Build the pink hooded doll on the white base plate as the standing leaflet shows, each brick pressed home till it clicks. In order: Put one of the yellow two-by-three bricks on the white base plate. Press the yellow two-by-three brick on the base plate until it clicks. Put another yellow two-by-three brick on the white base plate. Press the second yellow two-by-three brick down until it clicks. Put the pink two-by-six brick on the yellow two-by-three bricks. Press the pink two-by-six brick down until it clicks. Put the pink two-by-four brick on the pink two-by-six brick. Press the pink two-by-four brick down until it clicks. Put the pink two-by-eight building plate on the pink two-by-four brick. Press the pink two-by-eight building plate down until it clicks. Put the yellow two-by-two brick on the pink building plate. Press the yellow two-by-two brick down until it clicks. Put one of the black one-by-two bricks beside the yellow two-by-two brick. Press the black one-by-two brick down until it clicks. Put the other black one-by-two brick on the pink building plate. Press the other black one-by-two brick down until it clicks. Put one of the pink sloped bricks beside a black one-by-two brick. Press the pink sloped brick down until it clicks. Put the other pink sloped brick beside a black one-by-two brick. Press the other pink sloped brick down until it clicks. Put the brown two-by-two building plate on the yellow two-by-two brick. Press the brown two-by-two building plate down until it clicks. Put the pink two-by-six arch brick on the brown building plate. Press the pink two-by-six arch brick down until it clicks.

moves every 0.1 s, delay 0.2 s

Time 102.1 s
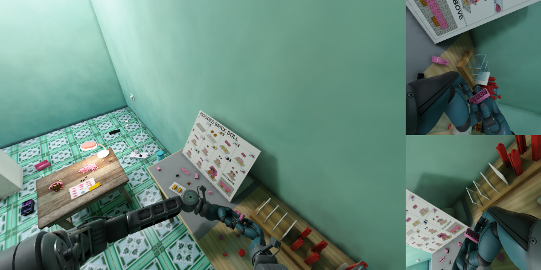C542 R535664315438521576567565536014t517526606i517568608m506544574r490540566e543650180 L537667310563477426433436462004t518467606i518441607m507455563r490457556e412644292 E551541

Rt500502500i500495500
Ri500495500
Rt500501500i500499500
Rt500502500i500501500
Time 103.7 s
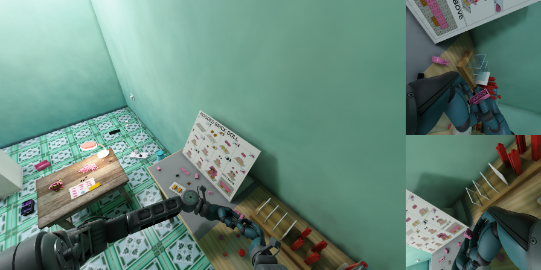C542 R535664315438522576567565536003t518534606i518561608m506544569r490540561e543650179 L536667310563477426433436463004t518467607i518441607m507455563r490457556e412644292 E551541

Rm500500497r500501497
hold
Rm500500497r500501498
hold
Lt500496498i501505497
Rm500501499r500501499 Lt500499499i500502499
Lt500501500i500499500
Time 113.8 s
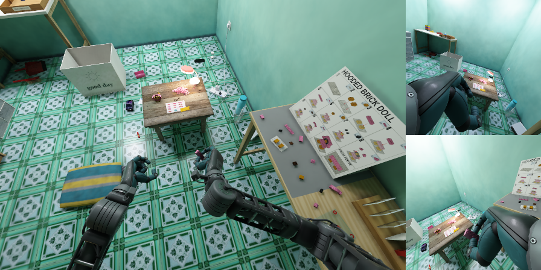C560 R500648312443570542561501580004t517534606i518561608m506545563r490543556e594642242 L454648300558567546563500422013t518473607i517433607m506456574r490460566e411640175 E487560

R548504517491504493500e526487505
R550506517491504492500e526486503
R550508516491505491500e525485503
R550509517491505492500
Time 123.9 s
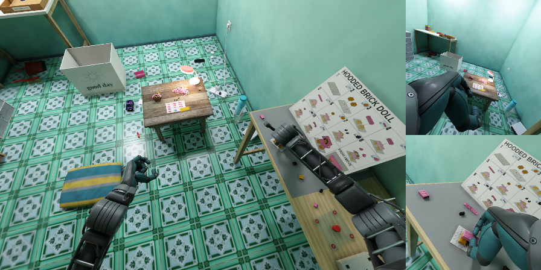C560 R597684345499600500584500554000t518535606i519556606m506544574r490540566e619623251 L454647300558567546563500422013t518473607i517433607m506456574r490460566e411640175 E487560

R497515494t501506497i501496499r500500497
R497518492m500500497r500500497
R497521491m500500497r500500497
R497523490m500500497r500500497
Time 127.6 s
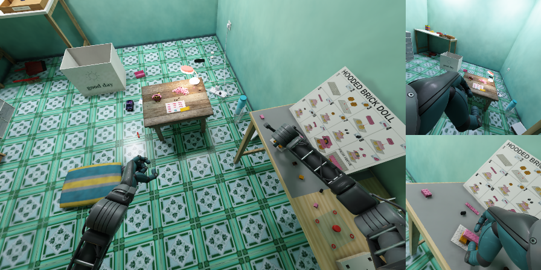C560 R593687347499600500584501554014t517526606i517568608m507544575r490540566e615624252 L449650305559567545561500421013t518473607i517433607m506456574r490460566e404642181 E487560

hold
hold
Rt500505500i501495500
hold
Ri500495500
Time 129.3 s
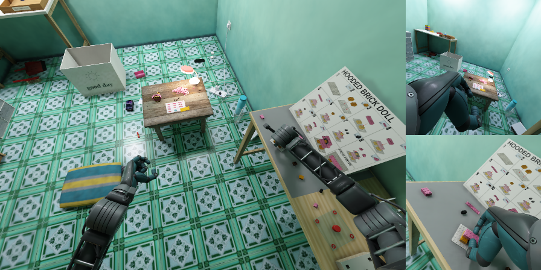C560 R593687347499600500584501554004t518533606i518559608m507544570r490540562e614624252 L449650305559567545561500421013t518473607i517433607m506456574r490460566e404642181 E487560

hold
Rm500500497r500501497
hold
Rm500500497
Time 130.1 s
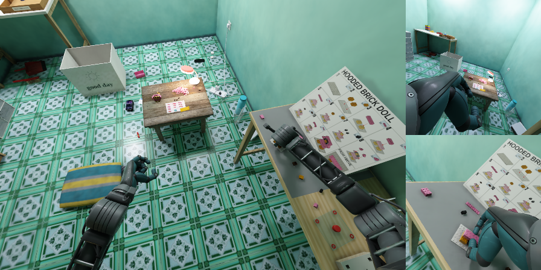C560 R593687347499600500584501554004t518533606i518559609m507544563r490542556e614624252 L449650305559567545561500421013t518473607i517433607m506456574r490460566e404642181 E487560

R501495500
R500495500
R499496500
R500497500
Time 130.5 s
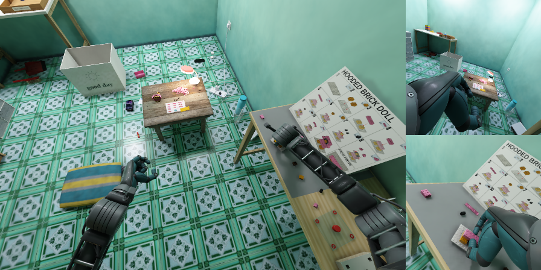C560 R593685347499600500584501554004t518533606i518559609m507545563r490542556e615624252 L449650305559567545561500421013t518473607i517433607m506456574r490460566e404642181 E487560

hold
hold
hold
R498498500
R497497500500501501500
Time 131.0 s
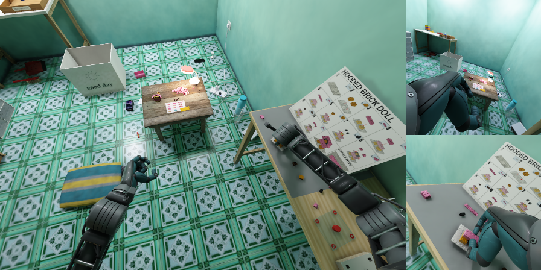C560 R593684347499600500584501554004t518533606i518559609m507545563r490542556e615623252 L449650305559567545561500421013t518473607i517433607m506456574r490460566e404642181 E487560

hold
R500500501500501500500
R501501501
R502502500
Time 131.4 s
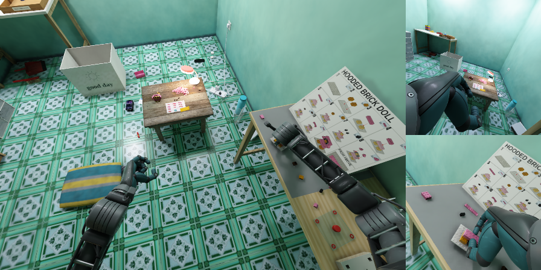C560 R592684347498600500584501554004t518533606i518559609m507545563r490542556e615623253 L449650305559567545561500421013t518473607i517433607m506456574r490460566e404642181 E487560

R502502500
R502502500
hold
R500501500t499506497i502492495r500501500
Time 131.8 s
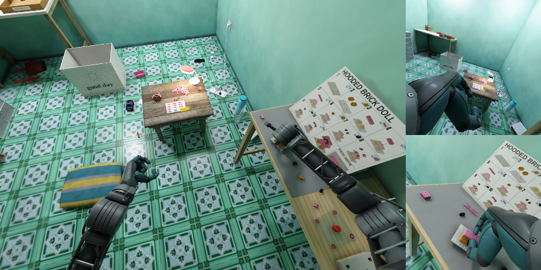C560 R593684347499600500585501553004t518533606i518559609m507545563r490542556e615624253 L449650305559567545561500421013t518473607i517433607m506456574r490460566e404642181 E487560

R500501499
R500501499
hold
hold
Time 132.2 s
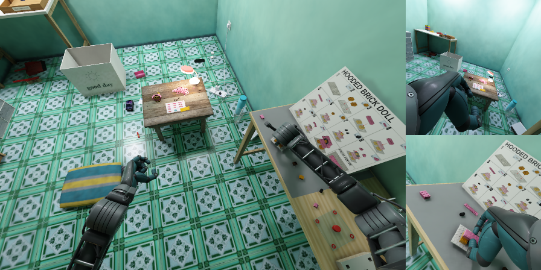C560 R593685346499600500585501553004t518533606i519559608m507545563r490543556e615624252 L449650305559567545561500421013t518473607i517433607m506456574r490460566e404642181 E487560

hold
R499499500
R499499500499500501500
R500500500498500502500
hold
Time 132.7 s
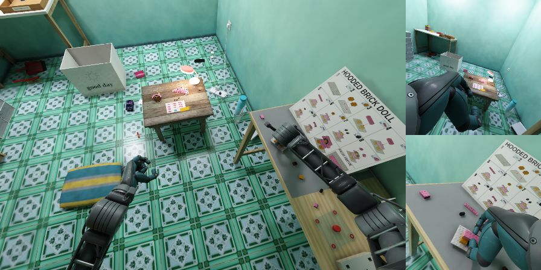C560 R593685346499600499585501553004t517533606i519559608m507545563r490543556e615624253 L449650305559567545561500421013t518473607i517433607m506456574r490460566e404642181 E487560

R501501500
hold
R500502500
hold
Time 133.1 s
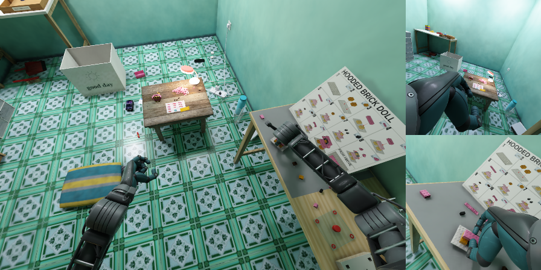C560 R593685346497600498585504553004t517533606i519559608m507545563r490543556e615624253 L449650305559567545561500421013t518473607i517433607m506456574r490460566e404642181 E487560

R500501500
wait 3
R500499500
hold
R500499500499500502500
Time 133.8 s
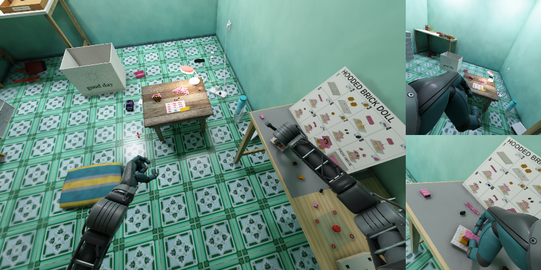C560 R593685346497600498585504553004t517533606i519559608m507545563r490543556e615624253 L449650305559567545561500421013t518473607i517433607m506456574r490460566e404642181 E487560

R500500500498500504500
R500501500498500503500
R500501500
R500501500
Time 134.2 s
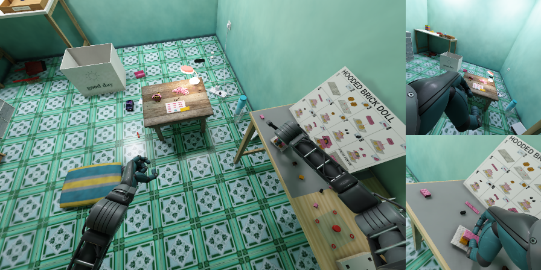C560 R593685346493600496584508553004t517533606i519559608m507545563r490543556e615624253 L449650305559567545561500421013t518473607i517433607m506456574r490460566e404642181 E487560

R501501500
R501501500
R500501500
hold
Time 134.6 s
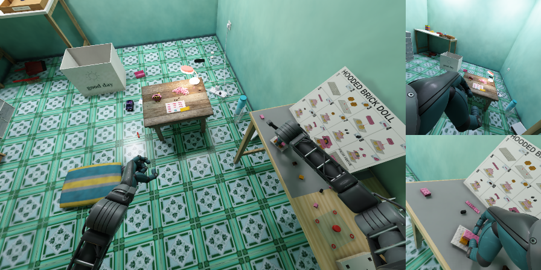C560 R593686346493600496584508553004t517533606i519559608m507545563r490543556e615624253 L449650305559567545561500421013t518473607i517433607m506456574r490460566e404642181 E487560

hold
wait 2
R500499500
R500499500498501502500
R500499500497501504500t501506498
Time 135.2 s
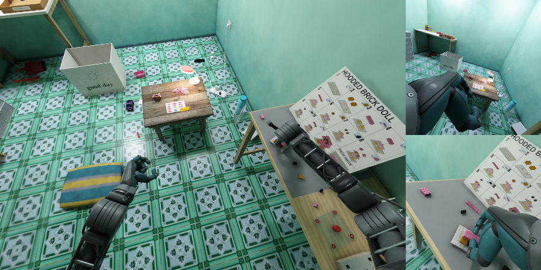C560 R593686346493600496584508553004t517533606i519559608m507545563r490543556e615624253 L449650305559567545561500421013t518473607i517433607m506456574r490460566e404642181 E487560

R500500500
R501501500
R501502499499500500500
hold
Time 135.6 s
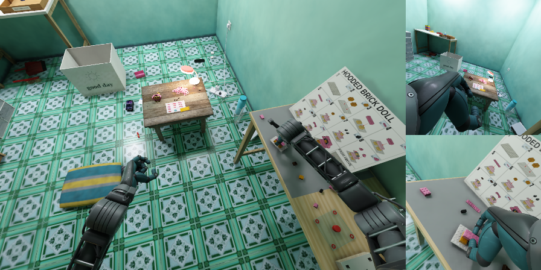C560 R593686346490599493584512552004t518533607i519559608m507545563r490543556e615624253 L449650305559567545561500421013t518473607i517433607m506456574r490460566e404642181 E487560

R500501500
hold
R500501500
hold
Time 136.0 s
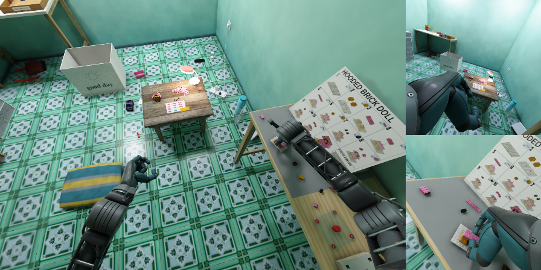C560 R593686346490599492584513552004t518533607i519559608m507545563r490543556e614624253 L449650305559567545561500421013t518473607i517433607m506456574r490460566e404642181 E487560

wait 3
R500499500
R500500500499500501500
R500501500497500503500
R501501500
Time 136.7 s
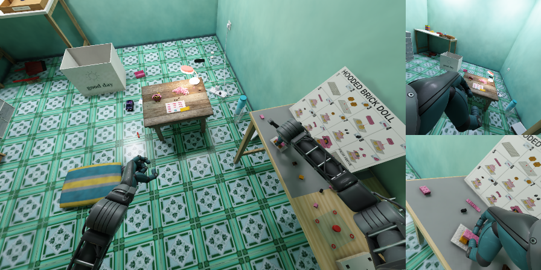C560 R593686346489599492584514552004t518533607i519559608m507545563r490543556e614624253 L449650305559567545561500421013t518473607i517433607m506456574r490460566e404642181 E487560

R501501500
hold
R500502499
hold
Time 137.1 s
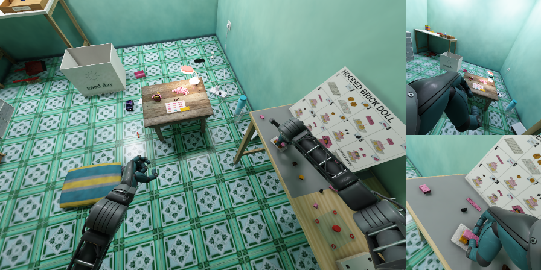C560 R593687346487599490584516552004t518532607i519559608m507545563r490543556e614624254 L449650305559567545561500421013t518473607i517433607m506456574r490460566e404642181 E487560

hold
hold
R500502499
R500503499
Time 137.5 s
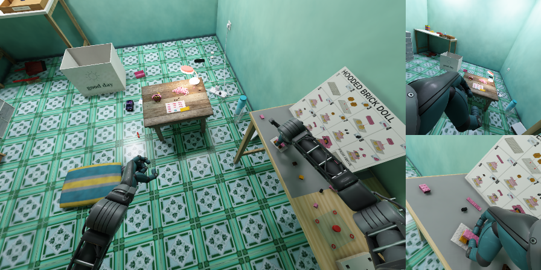C560 R593687346487599490584516552004t518532607i519559608m507545563r490543556e614624253 L449650305559567545561500421013t518473607i517433607m506456574r490460566e404642181 E487560

R500502499
R500500500t500505497i501494497
Rt500502499i500498499
Rt500499500i500501500
Rt500496501i500503500
Rt500495501i500505500
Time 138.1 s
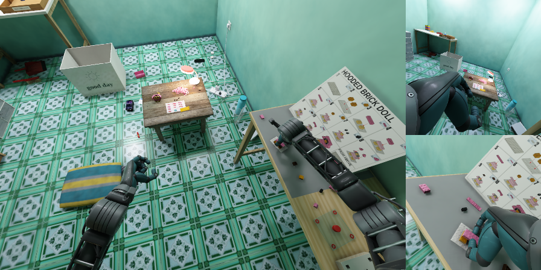C560 R593687346487599490584516552005t518532607i519559608m507545563r490543556e614624253 L449650305559567545561500421013t518473607i517433607m506456574r490460566e404642181 E487560

Rt500496500
Rt499499499i499503500m500499503r500499503
Rt499501499m500500506r500498506
Ri499501500m500500506r500497507
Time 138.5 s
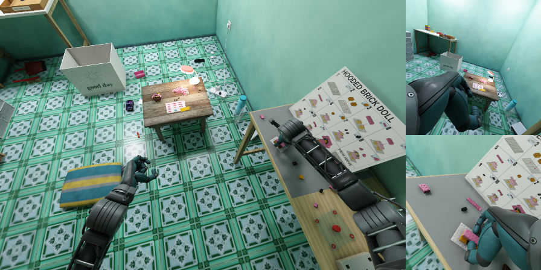C560 R593687346487599490584516552012t518527607i519564608m507544564r490543557e614624253 L449650305559567545561500421013t518473607i517433607m506456574r490460566e404642181 E487560

Rm500500506r500499506
R500499500m500499505r500499504
R499497500
R499494500t500505500i500495500m499500503r500500502
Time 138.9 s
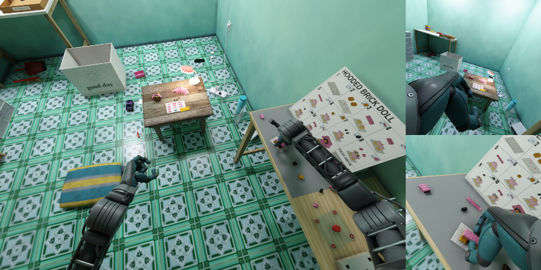C560 R593687346487599490584516552011t518528607i518565608m507544572r490540564e614624253 L449650305559567545561500421013t518473607i517433607m506456574r490460566e404642181 E487560

R499492500503501497500
R498493500505501493500t500505500i501495500m500500501
R498497499506501492500i501495500
R498499499506501492500
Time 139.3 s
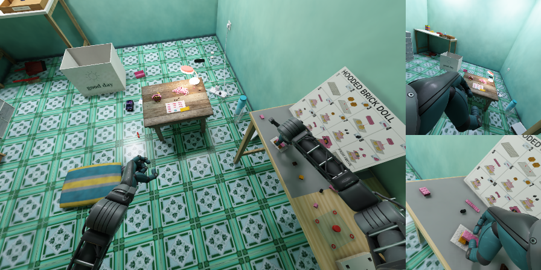C560 R593684346492599494585510551004t518533607i518561608m506543574r490540566e614624253 L449650305559567545561500421013t518473607i517433607m506456574r490460566e404642181 E487560

R499501499t500501500i500498500
R500503500t500502500
R500506500t500499499i500499499
R500508498t500501498i500496498m500500498r500500498
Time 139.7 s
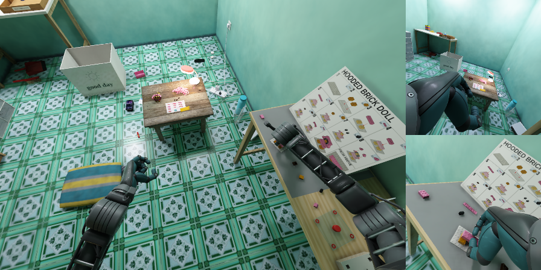C560 R593685346499600499586501551000t518535607i519557608m507543574r490540566e614624253 L449650305559567545561500421013t518473607i517433607m506456574r490460566e404642181 E487560

R499509497t500500499i500499499m499500500r500500499
R498510496500500500500t500503499i500498500m500500499r500500499
R497512494t501506498i501496500m500500497r500500497
R497515494t501507498
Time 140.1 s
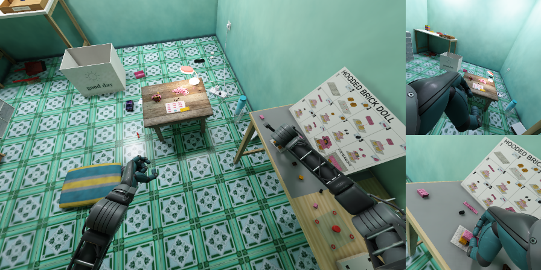C560 R597684344499600500585501553000t518535605i519555605m506543573r490540565e619623250 L454647300558567547563500422013t518473607i517433607m506456574r490460566e411640175 E487560

R497518493m500500497r500500497
R497520492t501505499m500500497r500500497
R497523490m500500497
R497525490m500500497r500500497e497503499
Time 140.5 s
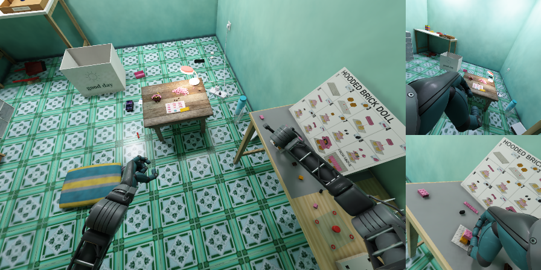C560 R596685344499600501585500553000t517536604i520552603m506543570r490540561e619623250 L454648300558567547563500422013t518473607i517433607m506456574r490460566e411640175 E487560

hold
R499523490m500500497r500501497
hold
hold
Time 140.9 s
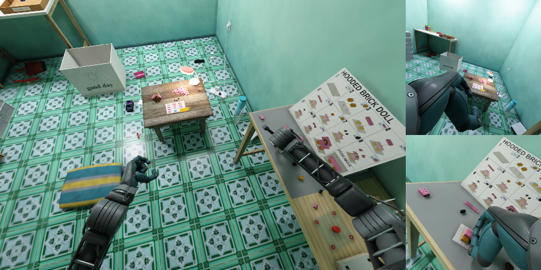C560 R596686343499600502585499553000t517537602i521550601m506543566r490541558e620623249 L454648300558567547563500422013t518473607i517433607m506456574r490460566e411640174 E487560

R499518492m500501498r500501499
R500512494
R500507496
R501502497
R501497499t501503500m500501499r500501499
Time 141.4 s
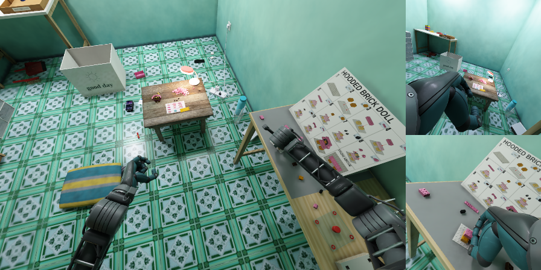C560 R596685343499600501585500553000t517538603i521550602m506544563r490542556e620623250 L454648300558567547563500422013t518473607i517433607m506456574r490460566e411640174 E487560

R502493501t501502500i499501503
R502491502t500500501i499503502m500500502r500500502
R501491502t500497501i499507502m500499506r500499505
R501491501500501500500t500495502i498509502m500498510r500497509
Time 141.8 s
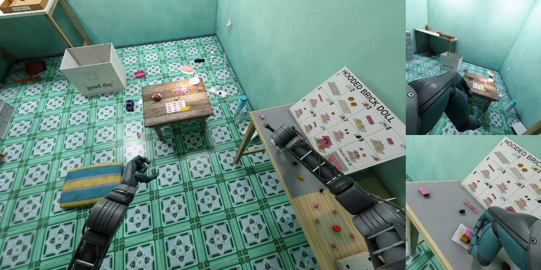C560 R597683344499600499585501553000t518539605i520551605m506545562r490543556e620622251 L454647300558567546563500422013t518473607i517433607m506456574r490460566e411640175 E487560

R503490500500504500500t500495501m500499508r500498508
R508491502500509500500i499504501m500500505
R513494503500515500500t500494500i499506500m500500502
R518496504500520500500t500492501i499508500m500500502
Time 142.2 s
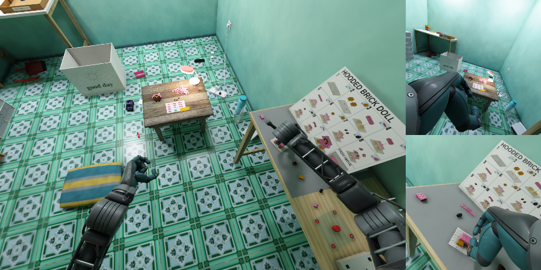C560 R598679344499600499587501549002t517534606i518560608m506543572r490540565e620622252 L454648300558567546563500422013t518473607i517433607m506456574r490460566e411640175 E487560

R521496505500523499500
R523496505500525499500t500496500
R523496505500525500500i500501500e488499516
R523498505500525500500e488497518
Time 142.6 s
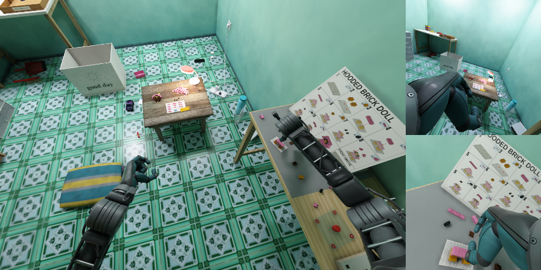C560 R606677346499600500598501520014t517526607i517568608m506543574r490540566e615623257 L453648300558567546563500422013t518473607i517433607m506456574r490460566e411640175 E487560

R524499505500525499500
R524499505500525499500
R522501505500524499500
R519506504500520499500
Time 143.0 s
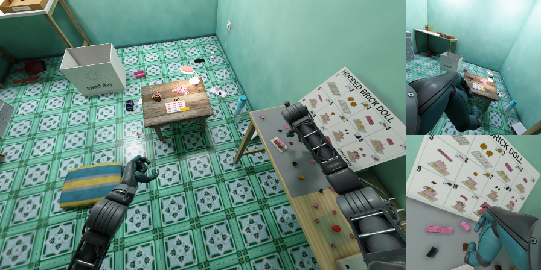C560 R616676349499600500598501482015t518526606i517568608m506543574r490540566e609621265 L454648300558567546563500422013t518473607i517433607m506456574r490460566e411640175 E487560

R514512503500515500500
R508515501500509500500
R503514500
R500509500
